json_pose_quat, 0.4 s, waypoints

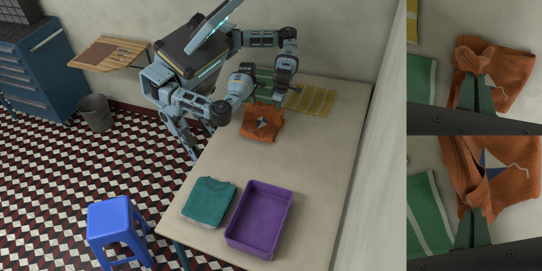R 332 127 916, 10 5 -99, 23 -97 -2, 3. L 470 158 916, -11 -1 -99, 24 -97 -2, 3. Base. Camera 1204 -1010 2118, -54 46 -70, 74 66 -13
{"right": {"position": [0.332, 0.127, 0.916], "rotation": [0.017, -0.992, -0.117, -0.053], "gripper": 0.003}, "left": {"position": [0.470, 0.158, 0.916], "rotation": [0.004, -0.991, -0.121, 0.056], "gripper": 0.003}, "base": [0.000, 0.000, 0.000]}

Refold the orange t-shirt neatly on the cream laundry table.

{"right": {"position": [0.356, 0.008, 1.000], "rotation": [0.051, -0.991, -0.113, -0.047], "gripper": 0.000}, "left": {"position": [0.501, 0.039, 1.000], "rotation": [0.042, -0.990, -0.120, 0.061], "gripper": 0.000}}
